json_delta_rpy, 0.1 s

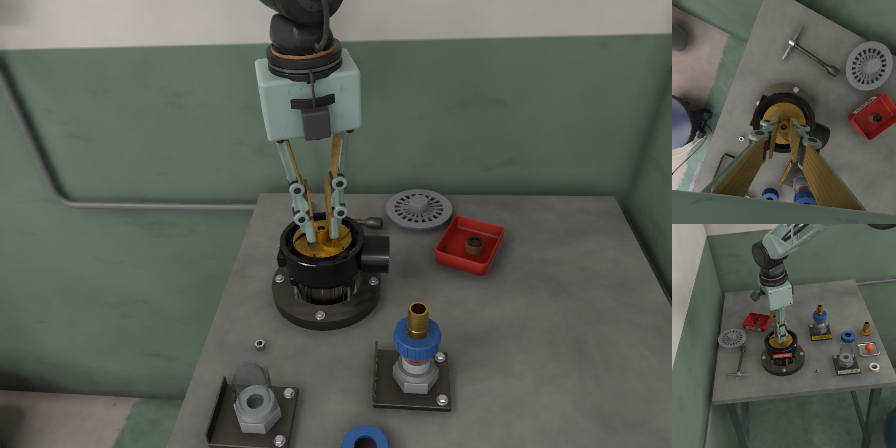R 830 591 938, 0 0 -100, 96 29 0, 20. Camera 941 -37 1426, -11 78 -61, 99 9 -6

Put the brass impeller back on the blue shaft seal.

{"arm": {"position": {"x": 0.3, "y": 0.0, "z": -5.1}, "grip": 0.00}}
